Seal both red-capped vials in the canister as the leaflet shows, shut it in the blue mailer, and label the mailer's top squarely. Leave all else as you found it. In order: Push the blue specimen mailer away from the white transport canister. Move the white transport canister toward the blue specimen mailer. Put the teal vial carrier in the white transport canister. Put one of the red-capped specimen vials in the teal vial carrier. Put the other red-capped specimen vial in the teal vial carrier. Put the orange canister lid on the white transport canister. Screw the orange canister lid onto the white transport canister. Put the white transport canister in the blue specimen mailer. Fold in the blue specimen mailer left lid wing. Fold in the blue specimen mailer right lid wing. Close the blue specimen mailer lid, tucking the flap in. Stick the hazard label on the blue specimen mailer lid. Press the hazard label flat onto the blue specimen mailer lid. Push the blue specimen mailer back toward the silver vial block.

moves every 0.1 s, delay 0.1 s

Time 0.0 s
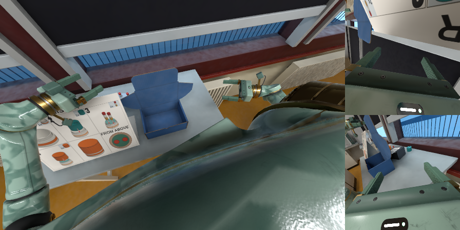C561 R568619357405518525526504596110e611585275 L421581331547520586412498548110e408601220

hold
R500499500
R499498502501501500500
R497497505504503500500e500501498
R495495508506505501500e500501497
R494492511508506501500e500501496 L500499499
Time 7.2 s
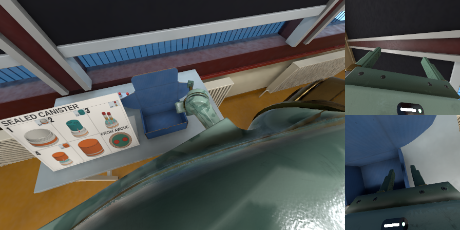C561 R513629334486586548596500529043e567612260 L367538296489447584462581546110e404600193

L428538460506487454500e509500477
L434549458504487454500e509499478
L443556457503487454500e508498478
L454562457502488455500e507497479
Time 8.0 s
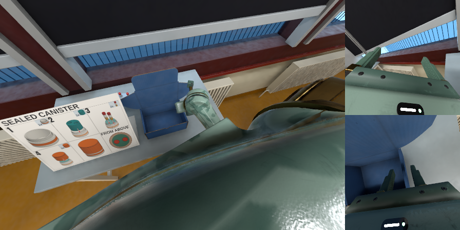C561 R513629334486586548596500529043e567612260 L321581260421505562550563559110e410597174

L504551466499493466500e504493484
L509545469499494469500e503493485
L513538473498495472500e502493487
L515532476498496475500e501493489
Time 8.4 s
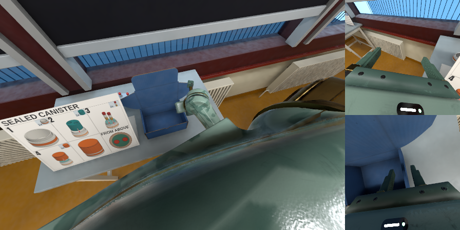C561 R513629334486586548596500529043e567612260 L323603245428544553568533565110e412594166

L516525479499497478500e501493489
L516519483499498481500e500494491
L514514486499499485500e500494493
L512510489499499488500e500495494
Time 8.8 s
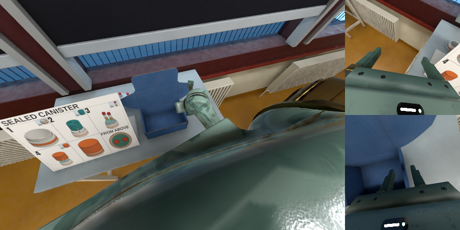C561 R513629334486586548596500529043e566612260 L330614236444566550572510569110e413592162

L510506492499499491500e499496496
L506504495499500494500
L503502498500500497500
hold
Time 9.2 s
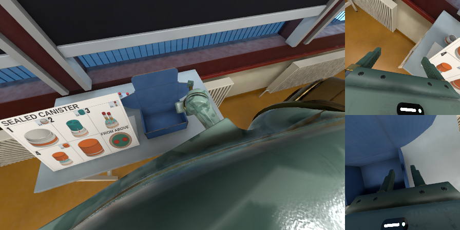C561 R513629334486586548596500529043e567612260 L334617232453574548572501569110e413590160

hold
L500499500
hold
hold
L500499500
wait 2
R501513499
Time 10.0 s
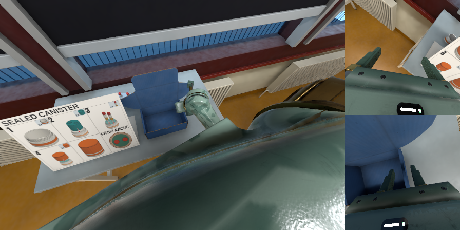C561 R513629334486586548596500529043e567612260 L334617232453574548572500569110e413590160

R501525499
R501528499
R500523499
R500514500
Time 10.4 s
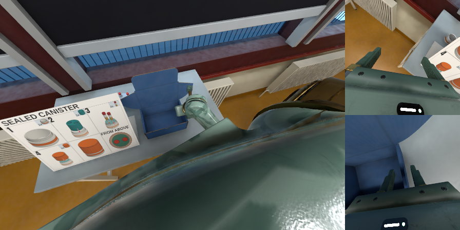C561 R513637334486587548596500528043e572611260 L334617232453574548572500569110e413590159

R500506500
hold
hold
R500499500500500500460
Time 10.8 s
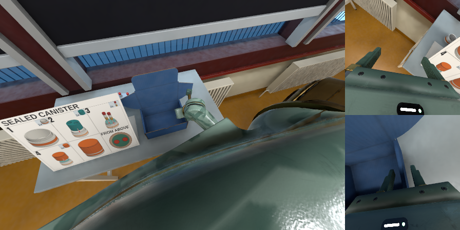C561 R513641334486587548596500529043e574610260 L334617232453574548572500569110e413590160

R500499500500500500460
R500500500500500500474
hold
R501500500
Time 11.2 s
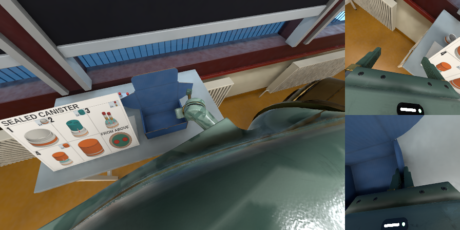C561 R513641334486587548596500529009e574610260 L334617232453574548572500569110e413590160

R505500501
R510499503
R518499505e513496499
R526500508e520493499 L501499500500501500500
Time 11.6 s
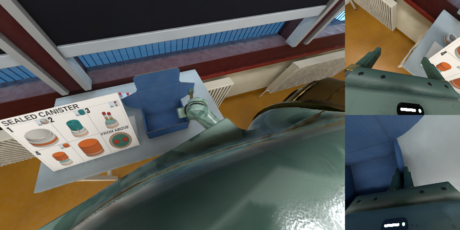C561 R516641335486587548596500529009e576610260 L334617232453574548572500569110e413590160

R534500511e528489501 L501501500500505500500
R540499512e534485502 L502503501499510500496
R545499513e537481502 L502504501499512500500
R547499514e537478501 L502504501500513500500
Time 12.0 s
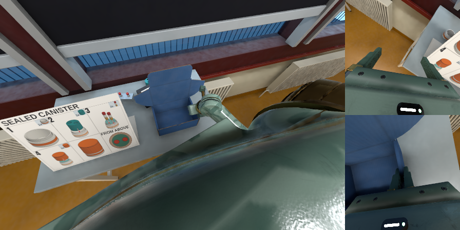C561 R531641339485587548596500529009e587605261 L334618233458574552579500562106e412589159

R547500514e535476501 L502505500500513500500
R547499514e532476500 L502504500500513500497
R546499514e528477499 L502504501500512500500
R543499513e523478499 L502505501500512500500
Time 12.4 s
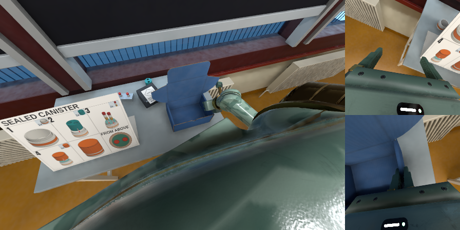C561 R551641345485587548596500529009e602595261 L335620233469574560589500546103e410586157

R538500511e519481499 L502505501500513500500
R532500509e515484499 L502506500499513500496
R524499507e510489499 L502506500499512500500
R516499505500500500527 L502506500500512500500
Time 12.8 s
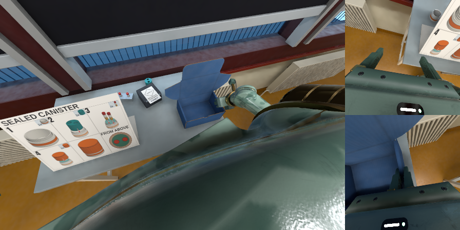C561 R566641350485587548596500529009e611587261 L336622233481575564596500528099e407585158

R508500503 L502506500500513500500
R503499500 L502506500500513500496
R501492499 L502507499500512500500
R501483498500501500504 L502508499500512500500
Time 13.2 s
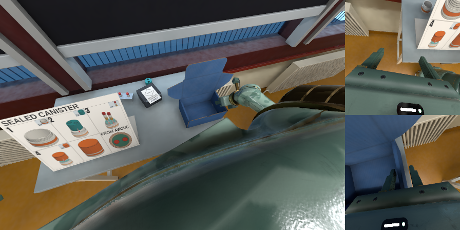C561 R569640350485587547596501529036e613584261 L337625234494574567600500510095e403583160

R501473496 L502508500499513500500
R501466493500501500504e510486497 L501507500499513500497
R501469485496504499500e509487496 L502508499500512500500
R501478477492508499505e508487499 L502508499500512500500
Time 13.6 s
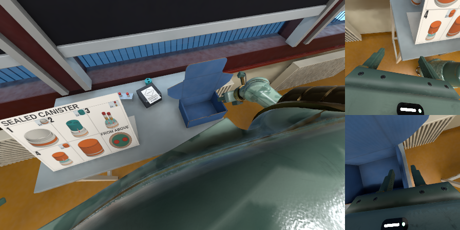C561 R570628348486587547596501527044e616580260 L338628233506575566600500490092e399582164

R500488476489512499500e507490506 L502508499499512500500
R498496478488514499506e506491513 L502508499499512500500
R496499480487514499500e506490519 L501505500500507500500
R496499480487514499505 L500501500500503500497
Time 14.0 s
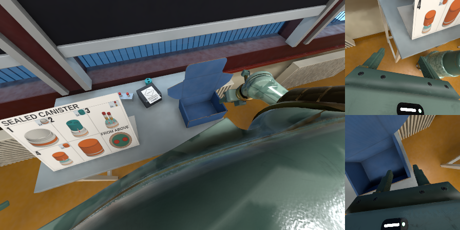C561 R569624338494593535599502510055e619576262 L339632233518574564596500473092e395581168

R497498480487514499500 L500500499500500500497
R497499480487513499500
R498500487491508499500
hold
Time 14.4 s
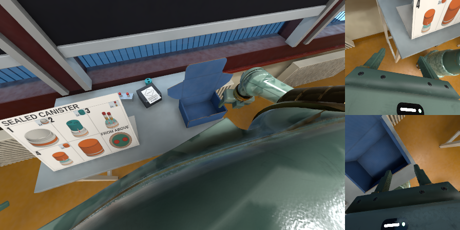C561 R568623330501598519600501491060e621570270 L339632233518574564596500473089e394581169

hold
hold
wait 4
L501500500
hold
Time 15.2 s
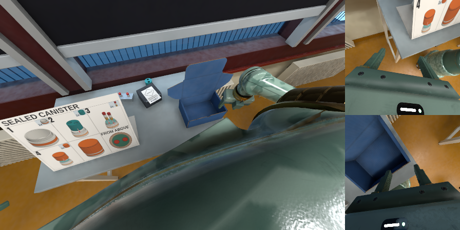C561 R568624330502599517599500490060e622569272 L339632233518574564596500473089e394581169

L500500500
hold
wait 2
B500503496
B499508489
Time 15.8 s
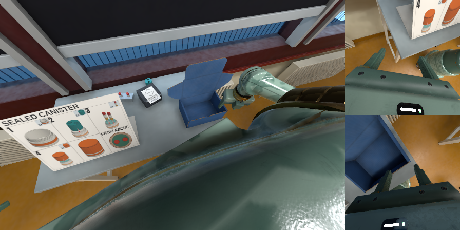C561 R568624330502599517599500490060e622569272 L339632233518574564596500473089e394581169

B498514481
L499501499 B497520473
B497526465
B496531458
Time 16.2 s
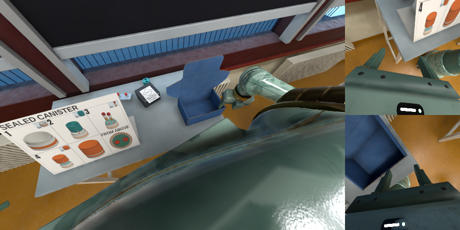C561 R568624330501599517599500490060e622569272 L339632233518574564596500473089e394581169

B496535452
B496539447
B496542443
B495545439
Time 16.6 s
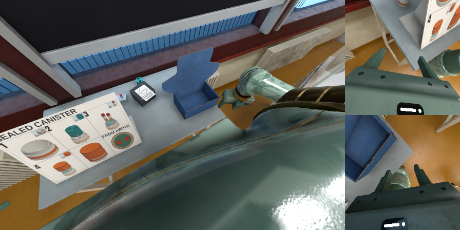C561 R568624330501599517599500490060e622569272 L339632233518574564596500473089e394582169

B495547437
B495547436
B495547435
B496547436
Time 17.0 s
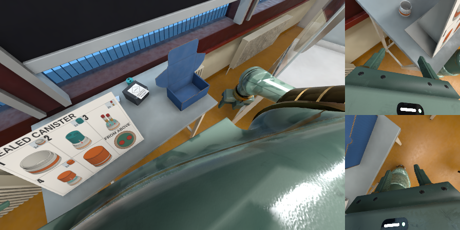C561 R568624330501598517599500490060e622569272 L339633234518574564596500473089e394582170

B496546438
B495544441
B495541445
B496537450
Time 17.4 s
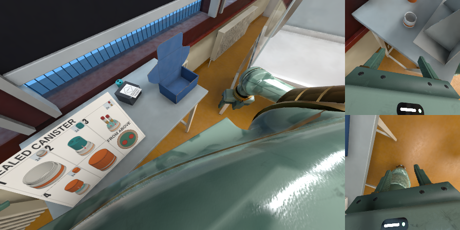C561 R568624330501598517599500490060e622569272 L339633233518574564596500473089e394582169

B497532456
B497527463
B497522470
B497517477
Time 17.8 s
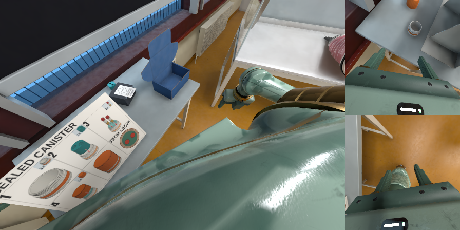C561 R568624330502598517599500490060e622569272 L339633233518574564596500473089e394581169

B498511485
hold
hold
hold
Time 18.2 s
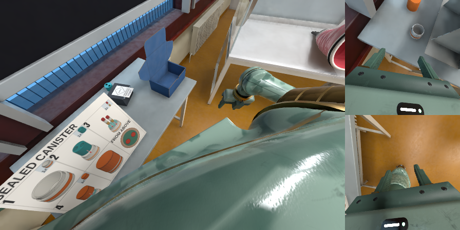C561 R568623330502598517599500490060e622569273 L339633234518574564596500473089e394582170

hold
hold
hold
hold
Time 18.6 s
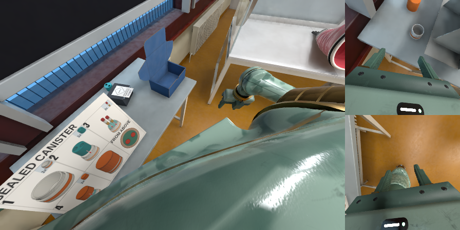C561 R568624330502598517599500490060e622569272 L339633233518574564596500473089e394582169

hold
hold
hold
L514506518500502500500
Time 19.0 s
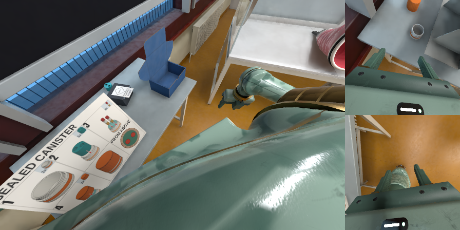C561 R568624330502599517599500490060e622569272 L339633233518574564596500473089e394582169

L528512537500503500500
L534515545500504500500
L534515544500504500500
L534515544501504500500
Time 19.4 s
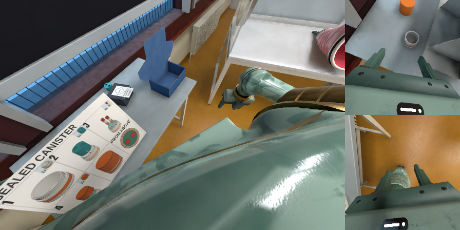C561 R568624330502599517599500490060e622569272 L350638248521575563595500468089e396586172

L532513541501504500500
L520507525
L507502509
hold
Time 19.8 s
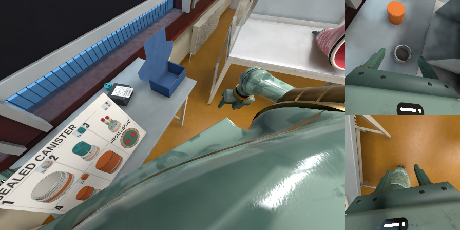C561 R568624330502599517599500490060e622569272 L360642262524574562593500464089e399592178

hold
hold
hold
L505513507
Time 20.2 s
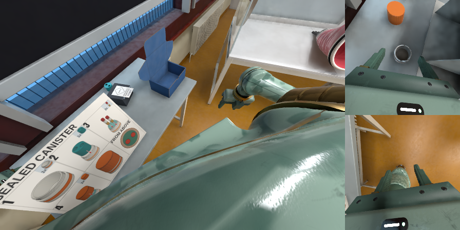C561 R568624330502599517599500490060e622569272 L360642262524574563593500464089e399592179

L508525513
L507528512
L503524506
L501515502
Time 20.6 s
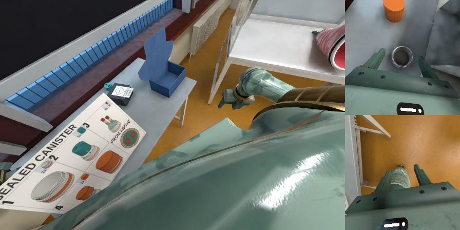C561 R568624330502599517599500490060e622569272 L363652266524574563593499464089e401596183

L500506500
hold
hold
L500500500500500500460
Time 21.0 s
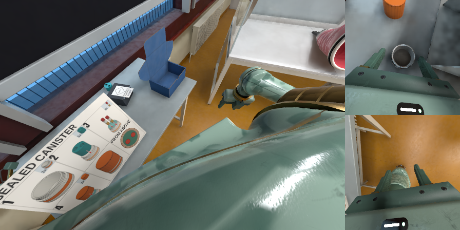C561 R568624330502599517599500490060e622569272 L363655266524574563593500464089e402597186

L500500500500500500460
L500499500500500500460
L500499499500500500490
L500499499500500500490
L500496500500500500490
